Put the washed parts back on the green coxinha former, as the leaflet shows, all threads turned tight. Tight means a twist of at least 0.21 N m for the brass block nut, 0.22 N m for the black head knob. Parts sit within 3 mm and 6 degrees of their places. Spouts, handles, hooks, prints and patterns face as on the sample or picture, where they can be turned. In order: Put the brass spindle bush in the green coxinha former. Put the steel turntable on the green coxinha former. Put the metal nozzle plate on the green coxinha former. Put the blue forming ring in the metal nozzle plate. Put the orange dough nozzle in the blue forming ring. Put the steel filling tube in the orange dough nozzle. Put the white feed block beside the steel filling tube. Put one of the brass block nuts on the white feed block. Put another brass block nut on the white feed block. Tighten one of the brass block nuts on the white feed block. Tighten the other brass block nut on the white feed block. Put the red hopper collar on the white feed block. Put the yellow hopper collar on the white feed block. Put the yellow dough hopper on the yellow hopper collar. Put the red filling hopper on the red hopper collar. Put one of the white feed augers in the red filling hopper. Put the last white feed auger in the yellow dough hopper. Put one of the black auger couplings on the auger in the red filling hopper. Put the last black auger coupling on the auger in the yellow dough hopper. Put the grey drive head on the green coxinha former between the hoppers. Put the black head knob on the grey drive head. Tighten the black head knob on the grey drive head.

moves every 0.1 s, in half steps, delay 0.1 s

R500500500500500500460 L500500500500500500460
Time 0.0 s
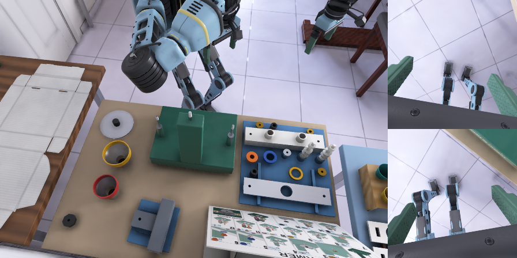C560 R521658418501600500422501437110e465625370 L614665438500600501422500437110e642620508

R501494484500500500460e487492501 L509502515500500500460
R505486458500500500460e466474503 L523502540500500500460
R495474438500500500460e438458509 L536510563500500500460
R475462428500500500469e425466513 L546522580500500500462
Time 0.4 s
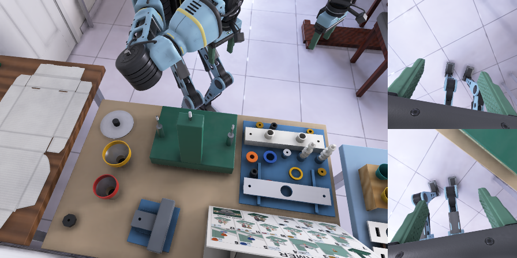C560 R521656412501600500422500437067e462623370 L618666443500600501422500437072e643620513

R454448444e423466519 L550530587
R441436479e437466521 L551532589
R443442511e456472519 L551534589
R455460530501500502500e473480513 L552536588
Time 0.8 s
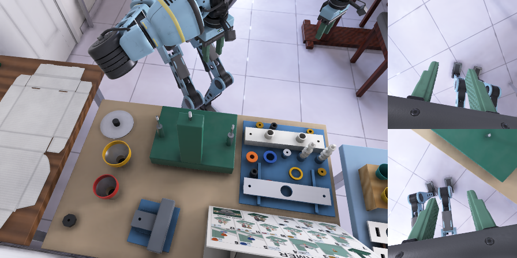C560 R511645403501600500422500437043e446615374 L628672462500600500422500437041e646625533

R472478526 L551536586
L551538586
R499500503 L551538586
L551536586
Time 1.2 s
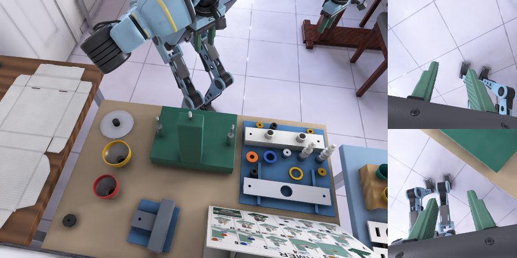C560 R506641408500600500422500437043e442612376 L639680481500600501422500437041e644630555

L550536587
L550536587
L551534586499500498500
L552532588
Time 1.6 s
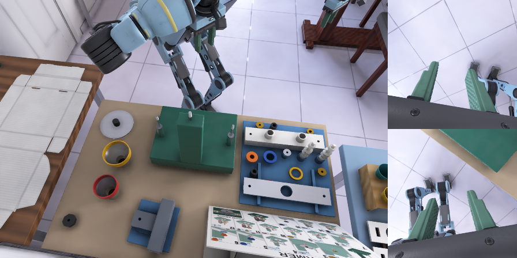C560 R507641408500600500422500437043e442612375 L649688499499600500422500437041e636632573

L551534589
L550534587
L549536585e467502542
L547538582e470504536
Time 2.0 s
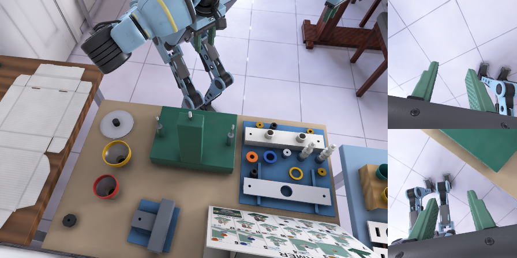C560 R507641408500600500422500437043e442612375 L660695518500600500422500437041e627632586

L541538569e479504525
L532536554
L521526535
L509512515
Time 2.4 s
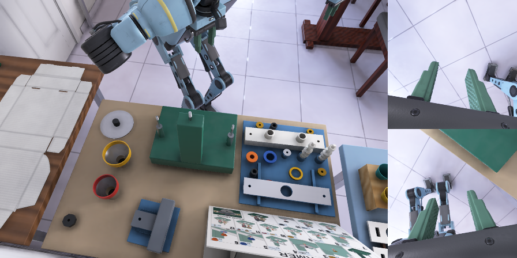C560 R507641408500600500422500437043e442612375 L668703532500600500422499437041e622633592

hold
hold
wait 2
B500499497
B502496489
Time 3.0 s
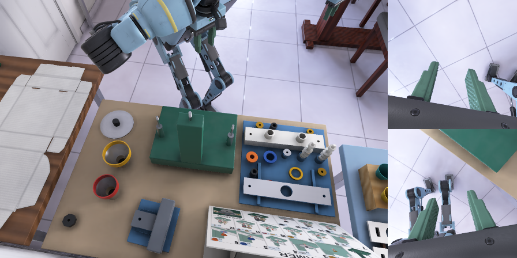C560 R507641408500600500422500437043e442612375 L668704533500600500422500437041e621633592

B503491478
B505486466
B506482455
B507478446
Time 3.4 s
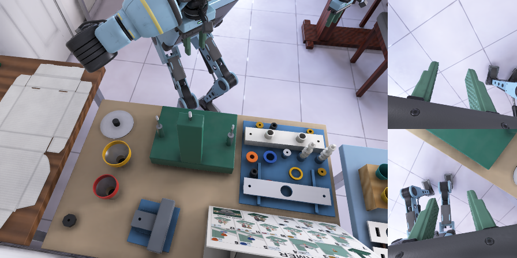C560 R497641404500600500418500443043e432612376 L667704516500600500418500443041e624633582

B508475439
R497500499 B509473432
B509471426
B509469422
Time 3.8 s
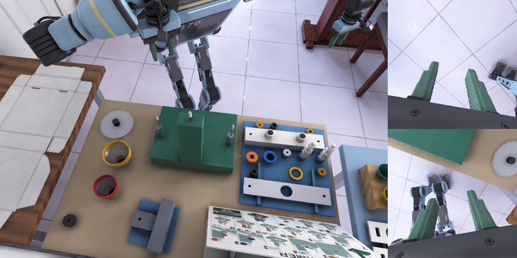C560 R470641397500600500408500460043e404612382 L659704475500600500408500460041e629633550

B509467421
B510467420
B510468421
B509470424
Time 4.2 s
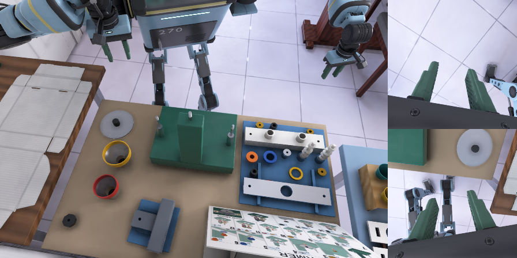C560 R436641396500600500401500483043e368612397 L638704428500600500402500483041e627633508

B508472429
B508474435
B507477442
B506480451
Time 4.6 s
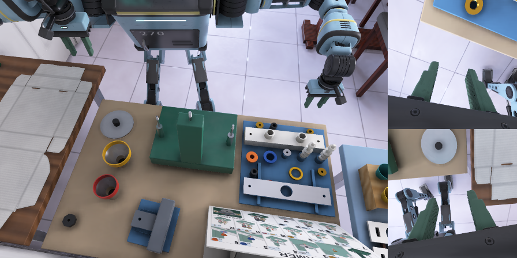C560 R407641402500600500400500503043e340613418 L611704391500600500400500503041e616633470

B505484461
B504489472
B503494482
hold
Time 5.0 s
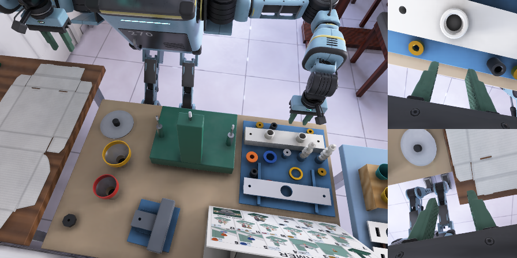C560 R392641408500600500401500514043e326613433 L594704375500600500401500514041e607633451

hold
hold
hold
hold
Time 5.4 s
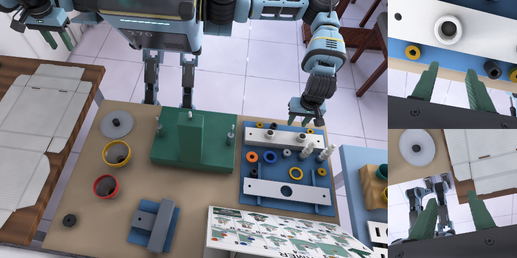C560 R392641408500600500401500515043e325612434 L594704374500600500401500515041e606633449

hold
hold
L523484498
L546474494
L566492491
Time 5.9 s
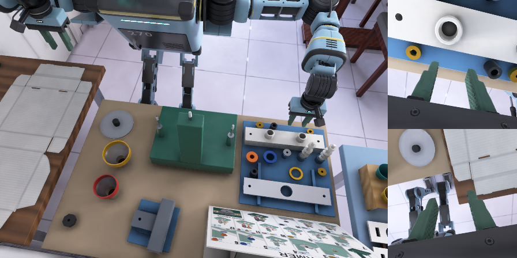C560 R392641408500600500401500515043e325612434 L596703374500600500401500515041e606633449

L575520489
L561540493
L538546496
L516530497
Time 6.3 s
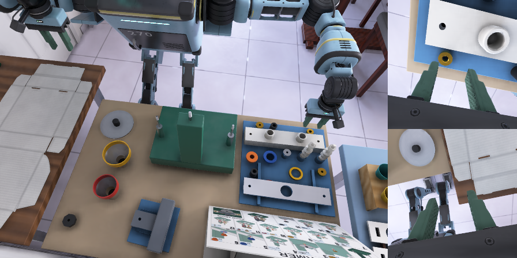C560 R392641408500600500401500515043e325612434 L610705372499600500401499515041e606633447

hold
hold
L500500500
L500504500
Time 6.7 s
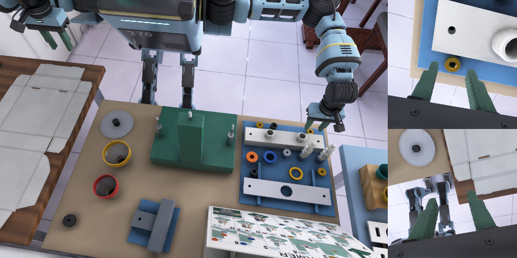C560 R392641408500600500401500515043e325612434 L612709372500600500401500515041e606633446

L501518502
L499532503
L498534501
L499528498
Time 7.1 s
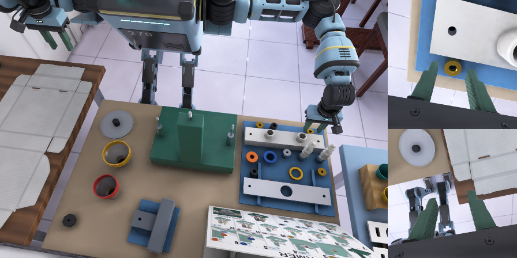C560 R392641408500600500401500515043e325612434 L612713372500600500401500515041e606633445

L500516500
hold
hold
L500500500
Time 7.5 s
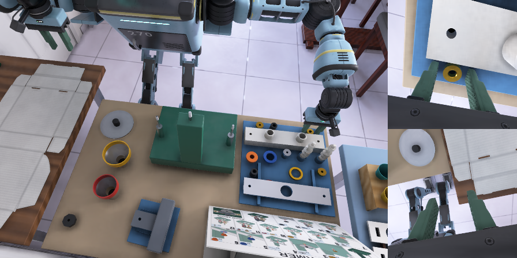C560 R392641408500600500401500515043e325612434 L612716372500600500401500515041e606633444

L500500500500500500460
hold
hold
hold
L500496500
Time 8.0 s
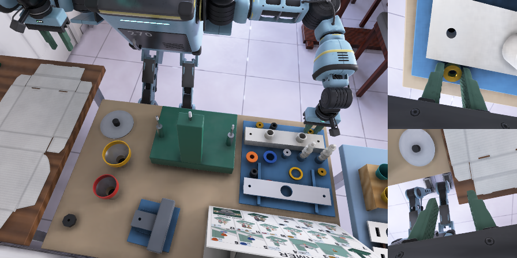C560 R392641408500600500401500515043e325612434 L612716372500600500401500515025e606633444

L500476500
L496456500
L467450505e503500521
L434454511e502502523
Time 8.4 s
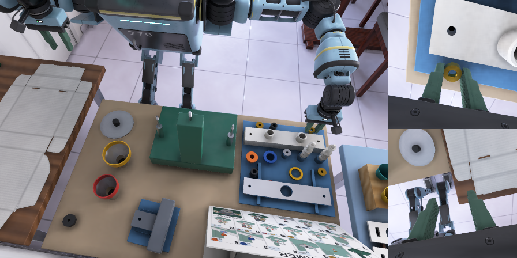C560 R392641408500600500401500515043e325612434 L611712372500600500401500515025e606633445

L412462515e500502520
L403470515
L398474513
L397476511
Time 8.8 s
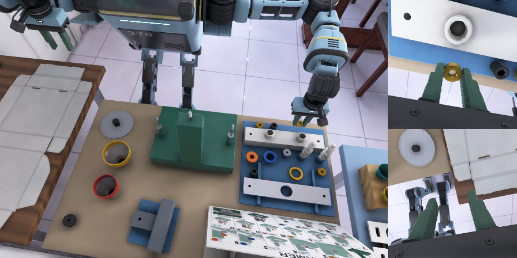C560 R392641408500600500401500515043e325613434 L594703375500600500401500515025e606633450

L395476507
L396474505
L396472500
L399472497
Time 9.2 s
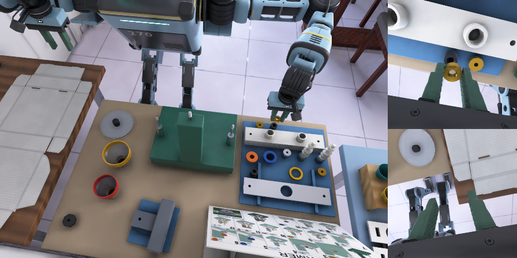C560 R392641408500600500401500515043e325613434 L572698376500600500401500515025e606632445

L397474493
L396478489
L396482489
L394488490e470498408
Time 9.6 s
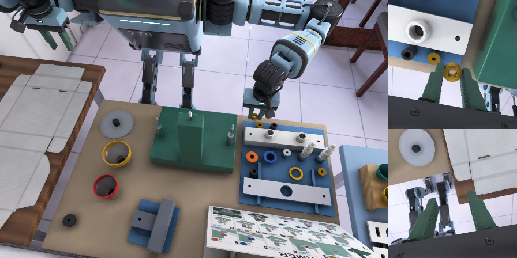C560 R392641408500600500401500515043e325613434 L550692375500600500401500515025e603633430

L393492493e462492405
L394494495
L395500496
L395502496
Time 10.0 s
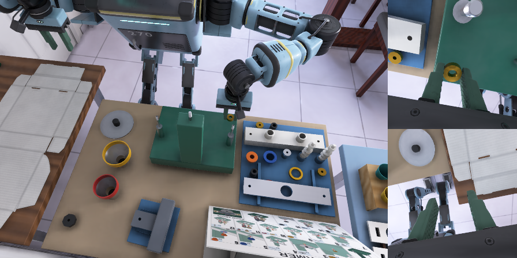C560 R392641408500600500401500515043e325613434 L528690373501600500401501515025e595633410

L402506498
L411510500499500503500
L431516499
L451520499e462502465
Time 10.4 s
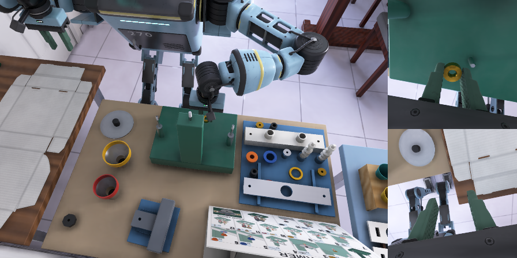C560 R392641408500600500401500515043e325613434 L507691372501600500401501515025e581634391

L473514499e478500482
hold
hold
hold
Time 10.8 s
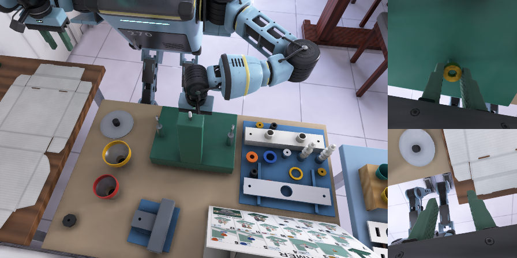C560 R392641408500600500401500515043e325612434 L500694372500600500401500515025e575635386

hold
hold
L502500499502500499500
L503506501
L503510501502500499500
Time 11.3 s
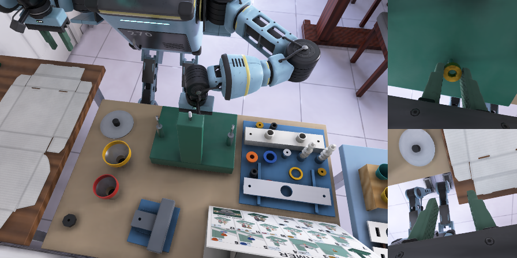C560 R392641408500600500401500515043e325612434 L500694372500600500401500515025e576635387

L503510501502500499500
L502510499
L500510500
L501510502
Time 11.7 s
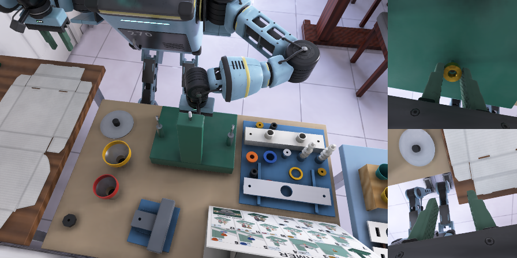C560 R392641408500600500401500515043e325612434 L501696372500600501401500515025e576636387

L501510502
L500510500
L500510500
L500510500
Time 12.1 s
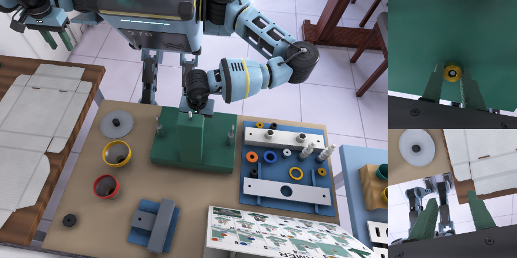C560 R392641408500600500401500515043e325612434 L501698372500600501401500515025e576637387

L500510500
L500510500
L500512500
L500512500
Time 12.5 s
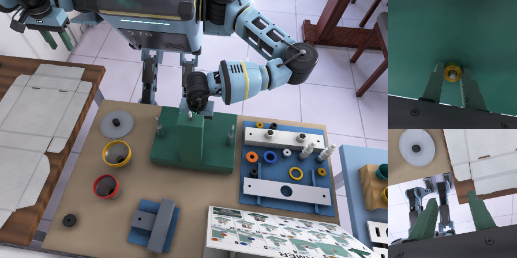C560 R392641408500600500401500515043e325612434 L501701372501600501401500515025e575638387

L500510500
L500508500
L500510500
L500500500
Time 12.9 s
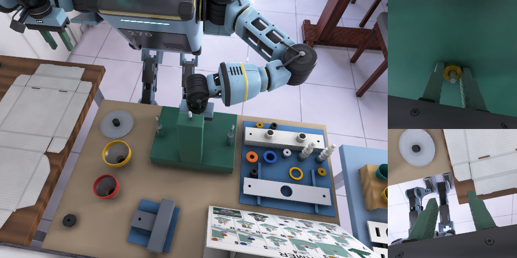C560 R392641408500600500401500515043e325612434 L501703372500600501401500515025e575639387

hold
hold
hold
hold
hold
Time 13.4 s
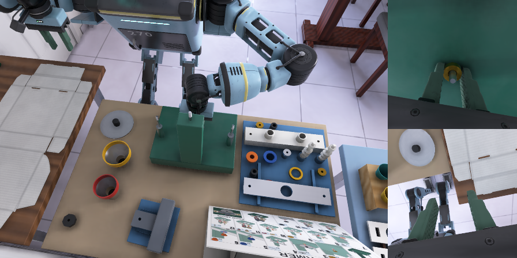C560 R392641408500600500401500515043e325612434 L501703372500600501401500515025e575639387

L500500500500500500516
hold
hold
hold
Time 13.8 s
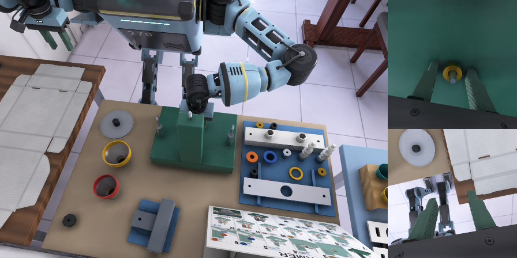C560 R392641408500600500401500515043e325612434 L501703372501600501401500515041e575639387

L500498500
L500482500
L498458501
L480446505
L454446510
